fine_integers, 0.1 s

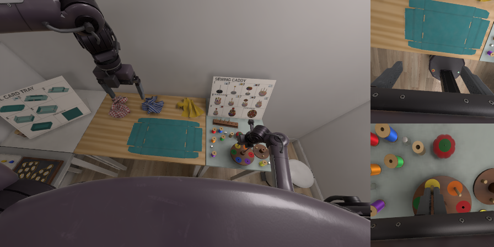R 440 -333 93, 18 1 -98, 4 -100 0, 5. L 462 250 463, 0 0 -100, 0 -100 0, 110. Base. Camera 123 4 822, 52 2 -85, 5 -100 0
44013,-33253,9332,-31250,-600,-2847,465,46171,24952,46304,31406,10,-33,11000,0,0,0

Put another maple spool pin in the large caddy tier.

43774,-33121,8301,-31248,-604,-2784,0,46183,24962,46289,31407,9,-44,11000,2,-11,3
